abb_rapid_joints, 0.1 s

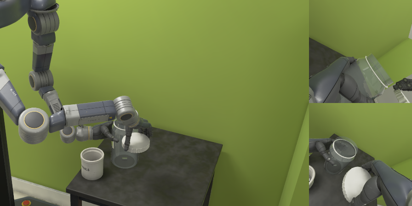R joints 13 64 -73 57 85 -61 -45, 563 34 954, 0 0 -100, 20 98 0, 96, tips 15 -11 123, 22 105 124, 4 105 125, -13 102 122, -28 99 105. L joints -27 -7 -9 68 75 68 32, 473 153 884, 99 -17 1, -17 -99 0, 96, tips 16 11 122, 22 -112 120, 5 -112 122, -11 -112 118, -28 -108 99. Torso joints 671. Camera 1005 -1248 1934, -24 82 -51, 94 32 7
T_ROB_R: MoveAbsJ [12.9,64.4,-73.1,57.0,85.0,-60.9,-44.9], vmax, fine, tool0;
T_ROB_R: g_MoveTo 96.0;
T_ROB_R: Set_thumb [14.7,-11.3,123.3];
T_ROB_R: Set_index [21.7,105.2,124.3];
T_ROB_R: Set_middle [3.9,105.4,124.8];
T_ROB_R: Set_ring [-12.7,101.5,121.9];
T_ROB_R: Set_little [-28.1,98.6,105.3];
T_ROB_L: MoveAbsJ [-27.4,-7.3,-8.9,68.1,75.0,67.8,32.0], vmax, fine, tool0;
T_ROB_L: g_MoveTo 96.0;
T_ROB_L: Set_thumb [15.9,11.1,122.4];
T_ROB_L: Set_index [22.2,-111.9,120.1];
T_ROB_L: Set_middle [5.1,-111.7,121.6];
T_ROB_L: Set_ring [-11.4,-112.2,118.5];
T_ROB_L: Set_little [-27.5,-108.4,99.4];
Set_torso [671.2];

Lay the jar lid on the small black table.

T_ROB_R: MoveAbsJ [13.7,59.2,-75.5,55.0,79.9,-52.6,-40.6], vmax, fine, tool0;
T_ROB_R: g_MoveTo 86.5;
T_ROB_R: Set_thumb [15.7,8.7,127.3];
T_ROB_R: Set_index [19.7,94.2,127.3];
T_ROB_R: Set_middle [4.9,99.3,125.2];
T_ROB_R: Set_ring [-12.2,98.6,122.7];
T_ROB_R: Set_little [-28.0,98.4,105.4];
T_ROB_L: MoveAbsJ [-27.4,-7.2,-8.9,67.9,75.0,67.6,32.1], vmax, fine, tool0;
T_ROB_L: g_MoveTo 92.9;
T_ROB_L: Set_thumb [10.2,-14.5,123.9];
T_ROB_L: Set_index [20.8,-89.2,125.5];
T_ROB_L: Set_middle [5.2,-100.2,123.7];
T_ROB_L: Set_ring [-10.7,-107.0,120.1];
T_ROB_L: Set_little [-27.4,-107.3,100.3];
